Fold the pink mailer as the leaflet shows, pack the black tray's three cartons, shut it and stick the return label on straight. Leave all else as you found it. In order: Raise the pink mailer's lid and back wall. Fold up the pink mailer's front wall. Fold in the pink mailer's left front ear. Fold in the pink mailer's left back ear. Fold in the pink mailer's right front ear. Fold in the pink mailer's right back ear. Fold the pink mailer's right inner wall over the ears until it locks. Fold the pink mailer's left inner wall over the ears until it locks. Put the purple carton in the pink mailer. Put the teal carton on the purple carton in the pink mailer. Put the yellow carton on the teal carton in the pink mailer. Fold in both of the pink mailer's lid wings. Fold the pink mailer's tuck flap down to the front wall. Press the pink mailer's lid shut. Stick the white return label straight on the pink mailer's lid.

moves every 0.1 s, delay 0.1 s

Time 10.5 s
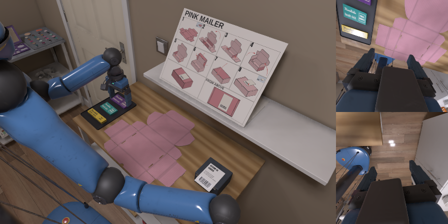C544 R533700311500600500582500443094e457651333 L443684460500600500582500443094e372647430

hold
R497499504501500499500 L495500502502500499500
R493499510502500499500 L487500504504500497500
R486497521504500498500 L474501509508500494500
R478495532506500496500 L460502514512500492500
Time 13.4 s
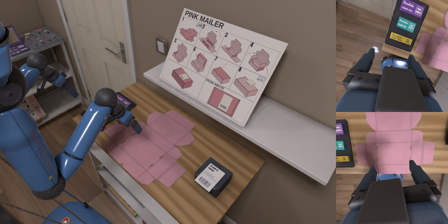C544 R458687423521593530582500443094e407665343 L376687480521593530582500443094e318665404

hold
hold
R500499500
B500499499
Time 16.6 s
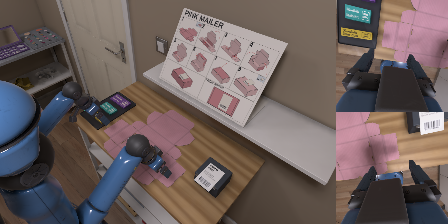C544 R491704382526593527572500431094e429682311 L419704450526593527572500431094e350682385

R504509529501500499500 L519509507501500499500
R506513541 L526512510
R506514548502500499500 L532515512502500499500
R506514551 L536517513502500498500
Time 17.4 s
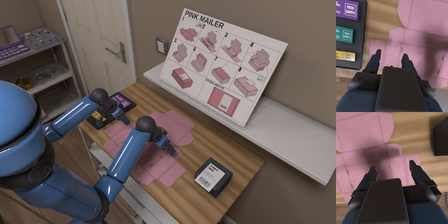C544 R496716421529591530572500431094e442679335 L447717460529591531572501431060e366681397

R506515551502500498500 L536519513501500498500
R506515551502500498500 L534521513501500498500
R507518548502499499500 L530523511
R508521544502499499500 L525524509501500499500
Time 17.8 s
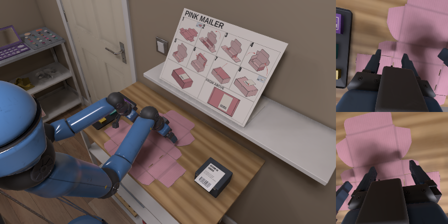C544 R499724443531590532572500431094e448672352 L462727466530590532572500431060e377678403

R508524534 L517523506
R507526524 L510520503
R505523513 L505515501
R502517505 L502510500
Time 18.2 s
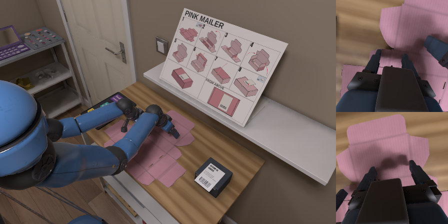C544 R502735455531589532573500431094e453663364 L468736468531589533572500431060e382675406

R501511500 L500507500
R500506498 L498506499
R498505493 L496506494
R495506487 L493506488
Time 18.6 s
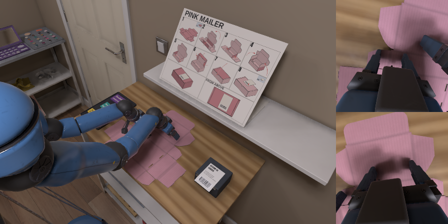C544 R502737455532589534573500431094e453663364 L467737467532589534572500431060e382676406

R492506483499501501500 L491506483
R492506482 L490506483
R494508487 L492502488
R497510493 L496498495500500500500
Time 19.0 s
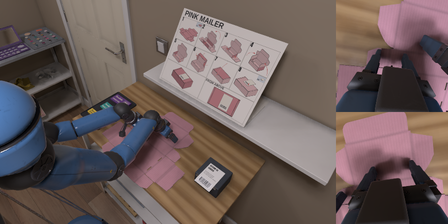C544 R499737450532588534573500431094e450668358 L465737462532589533572500431060e377678402

R499513496 L502493506500500499500
R499515496 L506489516500500498500
L511492526499500497500
L515497534499500496500
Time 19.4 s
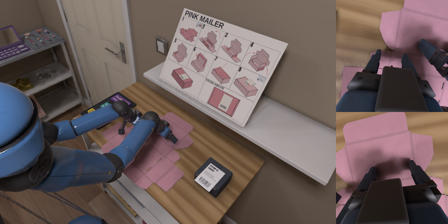C544 R499737450533588534572500431094e450668358 L466733467535588533572497431060e380676405

L518500538499500496500
L517501536498500497500
L515503528499500498500
L511505518
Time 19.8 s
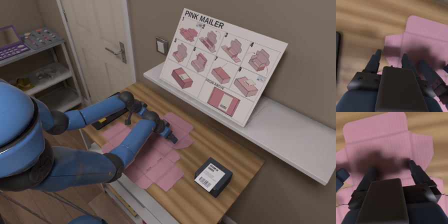C544 R499737450532588534572500431094e450668358 L473733482539586532572493431060e388670415

L507504508
L503502503
hold
hold
hold
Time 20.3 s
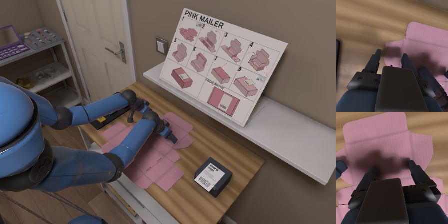C544 R499737450532588534572500431094e450668358 L475734484539586532572493431060e390669417

hold
L502502502
L503503503
hold
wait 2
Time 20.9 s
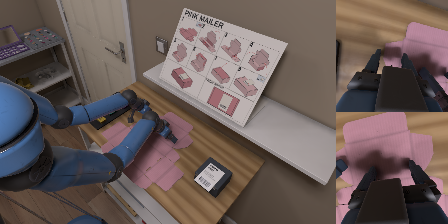C544 R499737450532588534572500431094e450668358 L475734484539586532572493431060e391669417

L502508501
L503513501
L506509499
R501502501500500500500 L502502502
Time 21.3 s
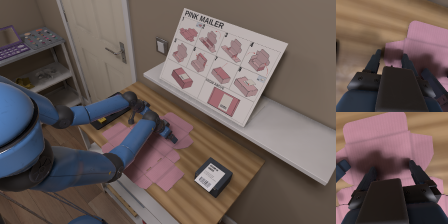C544 R499737450532588534572500431094e450668358 L475736484539586532572493431060e391668418

hold
hold
hold
R501502500
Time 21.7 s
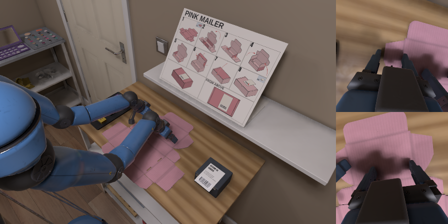C544 R499737450533588534573500431094e450668358 L476737484539587532572493431060e391668418

hold
R501505500499500501500
R501509500
R501512500499500501500 L501502500
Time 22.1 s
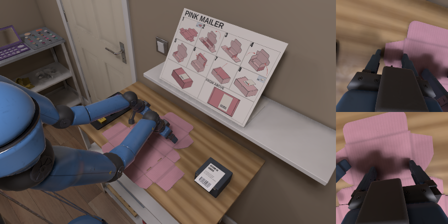C544 R499737450532588534573500431094e450667359 L475737484539586532572493431060e392668418

R501516500498500502500 L502503500499500499500
R501517500 L504504499
L507504498
L510504496
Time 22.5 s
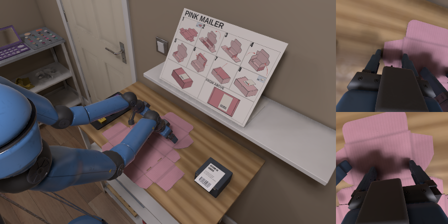C544 R499737450531589533573500431094e451666360 L476736482540586532572492431060e392668417

L511504495
R501517500 L510504495
hold
L508503497
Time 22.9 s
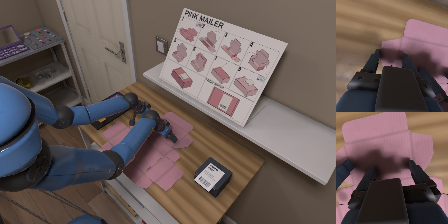C544 R499737450531589533573500431094e451667360 L477737482538586533573494432064e393668417

L508502497
L508501497498501499506
L508500497
L509499496
L509498496
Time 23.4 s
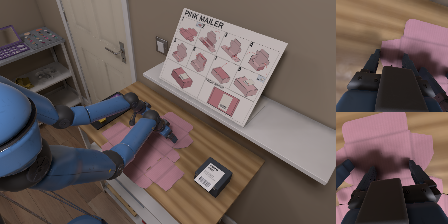C544 R499737450531589533573500431094e451667360 L477736482538586533572495431064e393668417

L509497496
L510496495
L510495495
L511495494
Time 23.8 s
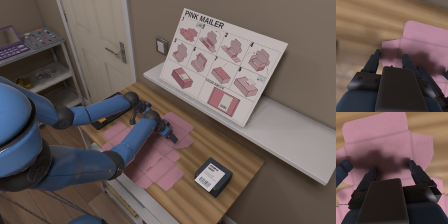C544 R499737450531589533573500431094e451667360 L477733482538586533572495431064e393668416

L512495493
L513496492
L513497492
L514499491
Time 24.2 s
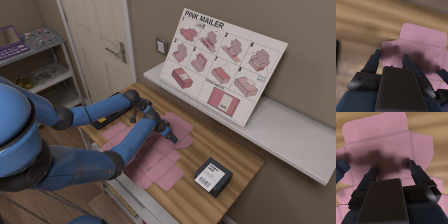C544 R499737450532589533573500431094e451666360 L479729480538586534573496431064e393668415

L514501492
L514503492
L514507492494501495500
L514512492491501492500
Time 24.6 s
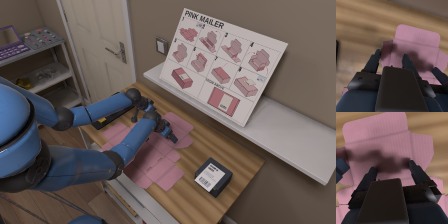C544 R499737450532589533573500431094e451666360 L481725478538586534573495432064e394668415

L513517493489501490500
L512522494488501490490
L509527496489502491500
L506531499
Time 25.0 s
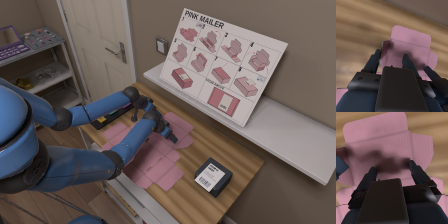C544 R499737450532588534573500431094e451666360 L482724477546584528572483433064e392669416

R500515500498500502500 L505533500
R500511500 L507532499492503496460
R499504499499499502500 L507530498492502495460
R498495498500499500500 L505521499493502495460
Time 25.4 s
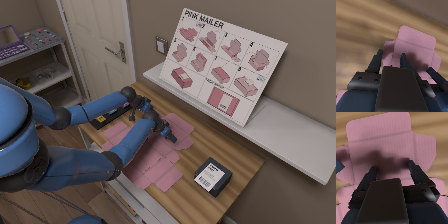C544 R499737450532589534572500431094e450668358 L481731479548584524571479433033e391669417

R490489490501500498500 L499505503497501497474
R478486482504500496500
R467490474506500495500
R461496470506500494500 L498498499
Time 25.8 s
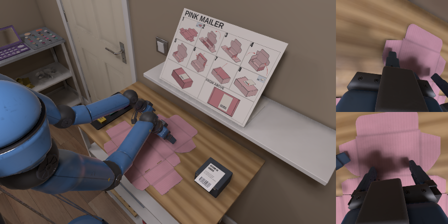C544 R493733444535586537572500431094e443675345 L482734480550584521570474433000e391669418

R459500469507500493500
R460502469507500493500
R460502468507500494500 L501502501
R459500468507500494500
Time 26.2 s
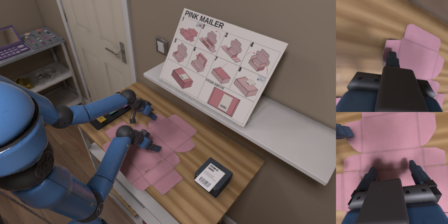C544 R475732431543578545573500431094e433681323 L481734480551584520570474433000e390668418

R461501470506500494500
R466503475506500495500
R477506483505500496500
R488509490
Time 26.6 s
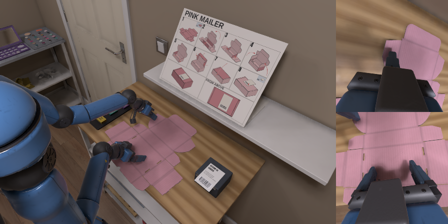C544 R459733419549570552573500431094e431682308 L481734480551584521570474433000e390668418

R495512496501500499500
R498512499501500499500
R500510500
R501512498
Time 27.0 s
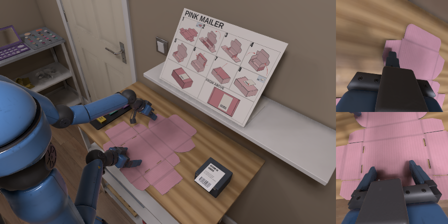C544 R457736418551567554573500431094e432682308 L481734480551584521570474433000e391668418

hold
hold
R502513498
hold
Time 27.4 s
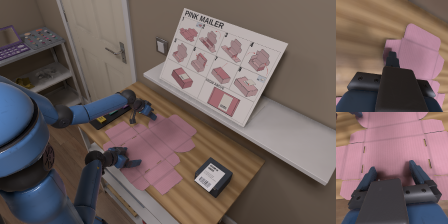C544 R456736418552566555573500431094e432682308 L481734479551584521570474433000e390668418

hold
R502500497 L501489501
R503490498 L501479501500500501540
R509487505498500502500 L498482500503502503540
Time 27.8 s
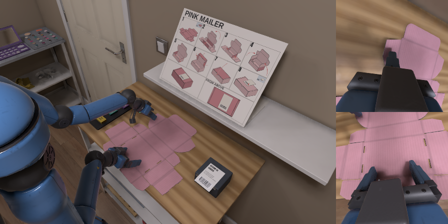C544 R457735417551567554573500431094e432682307 L481730480551584521570474433000e390669418

R516492509497501503500 L496492498506504506540
R527494515495502505500 L497503500508505508540
R537494521493502507500 L500512504509506508540
R544493525493502508500 L503517506506504505531
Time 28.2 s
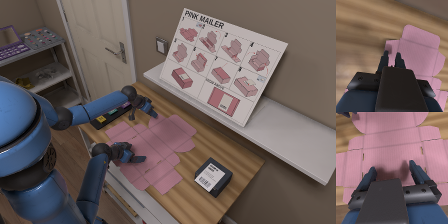C544 R466731422548573549571500430094e432682317 L480729480544586526567487427036e391669417

R546492527492503508500 L505518506
R546492527492503508500 L504511504
R545493526492503508500
R542497525493503507500
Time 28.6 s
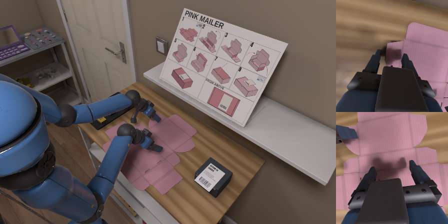C544 R487728434539584538568501427094e440678339 L481735482542586528566492425060e394667418

R537503524494502506500
R527514520496501504500
R517521515498501502500
R508521508
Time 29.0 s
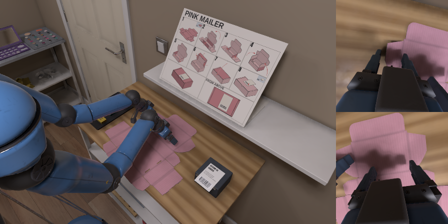C544 R501732444533589530566500425094e450670355 L481734482542586528566492425060e394667418

R502516504
R499513500
R499512499
R499515499
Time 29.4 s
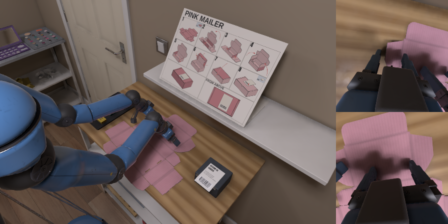C544 R503737446534589530566500425094e451668358 L481734481542586528566492425060e394667418

R499517499 L502502502
hold
hold
hold
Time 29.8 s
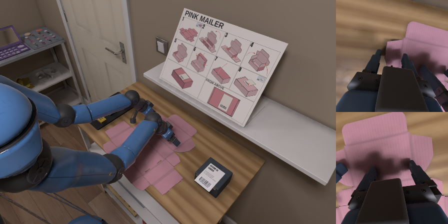C544 R503737446535589530566500425094e451668358 L481734481543586528566492425060e394667418

hold
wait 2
L503503504
hold
hold
